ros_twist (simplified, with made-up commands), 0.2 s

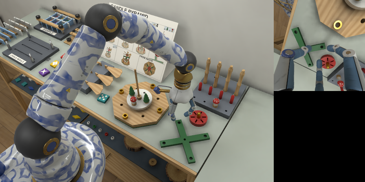R 517 -158 83, -11 0 -99, 99 0 -11, 49, tips 0 -33 146, 29 16 146, -28 16 146. Base. Camera -45 -445 879, 52 46 -72, 60 -80 -8

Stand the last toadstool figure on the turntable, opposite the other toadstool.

twist: {linear: {x: 0.000, y: 0.000, z: 0.000}, angular: {x: 0.01, y: 0.01, z: 0.00}}
gripper: {position: 0.049}
thumb: {thumb_x: 0.000, thumb_y: 0.000, thumb_z: 0.000}
index: {index_x: 0.000, index_y: 0.000, index_z: 0.000}
middle: {middle_x: 0.000, middle_y: 0.000, middle_z: 0.000}
cmd_vel: {linear: {x: 0.000, y: 0.000}, angular: {z: 0.00}}
